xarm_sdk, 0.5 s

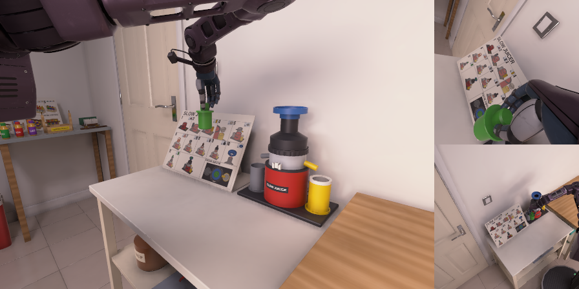R 489 -249 318, 0 0 -100, 99 11 0, 21, tips 13 22 104, 18 56 105, 3 56 105, -10 50 102, -24 52 92. Base. Camera -184 -457 367, 94 24 -24, 24 -97 -2
arm.set_servo_cartesian([489.4, -249.1, 317.8, 179.9, -0.3, 96.5])
arm.set_gripper_position(225)
arm.move_thumb(12.5, 22.3, 104.1)
arm.move_index(17.5, 56.5, 105.2)
arm.move_middle(2.7, 56.1, 105.1)
arm.move_ring(-10.4, 50.0, 102.1)
arm.move_little(-23.6, 51.9, 92.0)
base.move(0.0, 0.0, 0.0)

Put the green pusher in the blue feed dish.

arm.set_servo_cartesian([507.3, -362.8, 373.9, 180.2, 0.2, 93.6])
arm.set_gripper_position(67)
arm.move_thumb(13.6, 36.6, 99.5)
arm.move_index(17.0, 46.9, 102.7)
arm.move_middle(3.3, 51.0, 103.3)
arm.move_ring(-10.4, 50.2, 102.1)
base.move(0.0, 0.1, 0.0)
